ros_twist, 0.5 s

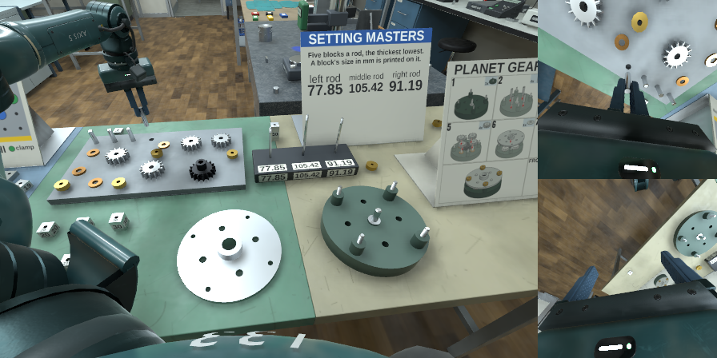R 382 -291 334, 0 0 -100, 0 100 0, 110. L 459 641 112, 4 8 -100, -86 51 1, 10. Base. Head 30 43. Camera 101 42 441, 63 37 -69, 51 -86 0

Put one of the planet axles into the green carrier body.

right_twist: {linear: {x: 0.000, y: 0.000, z: 0.000}, angular: {x: 0.00, y: 0.00, z: 0.00}}
right_gripper: {position: 0.110}
left_twist: {linear: {x: -0.038, y: -0.223, z: 0.051}, angular: {x: 0.00, y: 0.00, z: 0.00}}
left_gripper: {position: 0.000}
cmd_vel: {linear: {x: 0.000, y: 0.000}, angular: {z: 0.000}}
head: {pan: 0.00, tilt: 0.00}
